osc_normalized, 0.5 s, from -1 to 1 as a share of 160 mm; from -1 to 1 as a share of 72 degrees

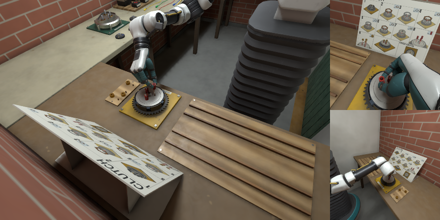R 512 -391 112, 5 50 -86, 100 1 7, 2, tips 15 35 124, 16 60 125, 7 44 68, -10 42 60, -22 40 54. Base. Camera 917 -60 558, -53 -37 -76, -51 86 -6

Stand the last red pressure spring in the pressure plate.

[0.017, 0.000, -0.005, 0.086, -0.001, -0.003, 1.00, 0.000, 0.000, 0.000, 0.000, 0.000, 0.000, 0.000, 0.000, 0.000, 0.000, 0.000, 0.000, 0.000, 0.000, 0.000, 0.000, 0.000, 0.000]
